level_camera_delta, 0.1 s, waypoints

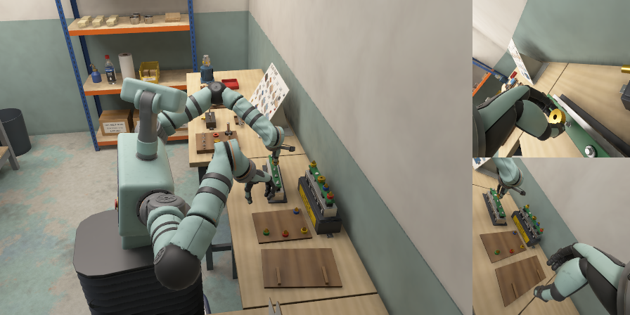R 54 667 802, 0 100 0, 90 0 44, 42, tips 13 12 105, 18 66 105, 3 67 105. L 154 879 1298, 0 100 0, -14 0 -99, 22, tips 13 -22 104, 18 -57 105, 3 -56 105. Base. Camera 1002, -1 55 83, 100 1 0

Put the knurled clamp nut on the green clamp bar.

R500500500500500500501t500499500i500500500m501500500 L499505499500501500486t501490498i499507498m500503499 B500500500
